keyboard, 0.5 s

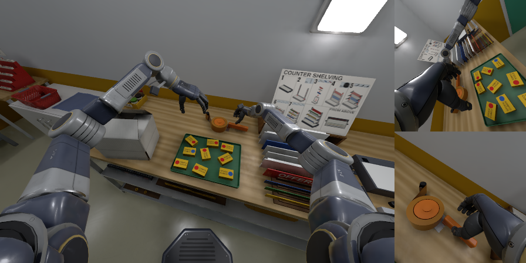R 250 572 630, -29 95 12, 5 -11 99, 45, tips 15 17 124, 21 77 125, 4 77 125, -12 78 122, -28 80 109. L -16 371 463, 16 99 6, -98 15 14, 83, tips 15 2 125, 21 -96 125, 4 -96 125, -12 -96 121, -27 -97 106. Base. Head 0 47. Camera 664, 0 74 67, 100 0 0

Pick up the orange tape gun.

R> f52 w2 e1
